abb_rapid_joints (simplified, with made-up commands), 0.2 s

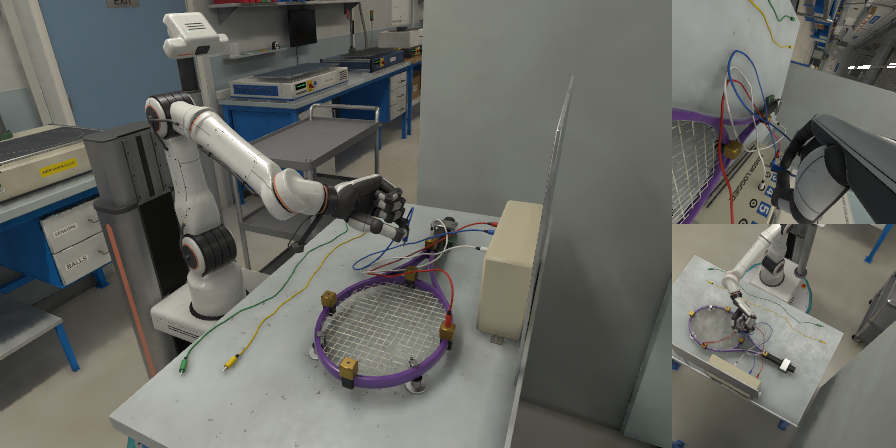R joints 15 -15 126 60 70 158, 594 82 168, 91 16 -38, -19 98 -5, 0, tips 25 52 155, 27 78 156, 9 64 89, -14 61 79, -31 60 72. Torso joints 288. Base. Camera 870 -755 619, -43 79 -44, 89 46 -5
MoveAbsJ [14.7,-14.8,126.3,60.2,70.0,158.1], v10, fine, tool0;
g_MoveTo 0.0;
Set_thumb [24.7,52.3,154.7];
Set_index [27.2,77.6,156.4];
Set_middle [9.4,64.2,89.2];
Set_ring [-14.0,60.6,79.2];
Set_little [-31.2,59.7,71.9];
Set_torso [288.4];
Set_base [0.0,0.0,0.0];

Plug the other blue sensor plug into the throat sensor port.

MoveAbsJ [13.0,-13.6,130.3,70.5,66.0,151.1], v300, fine, tool0;
Set_thumb [25.6,64.0,149.4];
Set_index [27.9,66.6,150.5];
Set_ring [-14.1,60.2,79.5];
Set_little [-30.7,59.7,72.0];
Set_base [0.2,0.0,0.0];
